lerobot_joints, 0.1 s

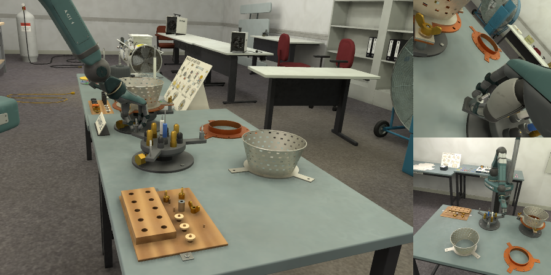R joints -67 35 116 -13 2, 267 519 83, 1 8 -100, 42 90 8, 6, tips 14 36 124, 24 57 125, 6 56 126. Torso joints 640. Base. Camera 1054 -402 459, -46 83 -32, 86 50 5
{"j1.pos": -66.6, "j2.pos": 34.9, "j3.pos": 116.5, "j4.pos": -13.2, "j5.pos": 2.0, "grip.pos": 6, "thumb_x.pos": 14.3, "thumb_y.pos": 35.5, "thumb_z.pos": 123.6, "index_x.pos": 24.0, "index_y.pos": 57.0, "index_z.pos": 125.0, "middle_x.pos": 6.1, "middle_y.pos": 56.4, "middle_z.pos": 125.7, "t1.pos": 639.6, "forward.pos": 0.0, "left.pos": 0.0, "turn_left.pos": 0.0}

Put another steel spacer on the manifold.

{"j1.pos": -66.6, "j2.pos": 35.0, "j3.pos": 116.4, "j4.pos": -13.2, "j5.pos": 2.0, "grip.pos": 0, "thumb_x.pos": 15.2, "thumb_y.pos": 43.5, "thumb_z.pos": 121.3, "index_x.pos": 22.9, "index_y.pos": 53.0, "index_z.pos": 124.1, "middle_x.pos": 6.0, "middle_y.pos": 52.3, "middle_z.pos": 124.0, "t1.pos": 639.6, "forward.pos": 0.1, "left.pos": 0.0, "turn_left.pos": 0.0}
